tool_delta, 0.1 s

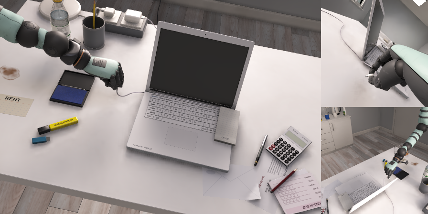R -49 846 837, 35 94 -4, 94 -35 -4, 0, tips 14 37 124, 21 55 125, 5 44 65, -12 42 58, -27 39 53. Base. Camera 1628, 8 74 67, 99 -11 0

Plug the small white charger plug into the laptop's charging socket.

R494512494506503517500t502506499i500495499m500500501r500500499l500500500 B500500500
